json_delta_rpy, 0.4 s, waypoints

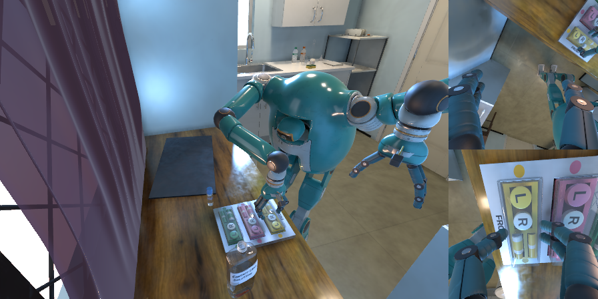R 420 121 44, 1 -1 -100, 88 -48 1, 51, tips 0 -34 144, 12 34 146, -12 34 146. L 341 398 303, 0 0 -100, 0 -100 0, 126, tips 0 75 145, 12 -74 147, -12 -74 147. Base. Camera 935 433 689, -57 -63 -53, -73 68 -2

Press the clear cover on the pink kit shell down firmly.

{"right": {"position": {"x": 0.0, "y": 0.0, "z": -2.0}, "rotation": {"roll": 0.0, "pitch": 0.1, "yaw": 0.0}, "grip": 0.46, "thumb": {"thumb_x": 0.0, "thumb_y": -3.1, "thumb_z": 0.0}, "index": {"index_x": 0.0, "index_y": 3.8, "index_z": 0.0}, "middle": {"middle_x": 0.0, "middle_y": 3.8, "middle_z": 0.0}}, "left": {"position": {"x": -0.2, "y": -0.1, "z": -0.3}}, "base": {"forward": -0.1, "left": -0.2, "turn_left": 0.0}}
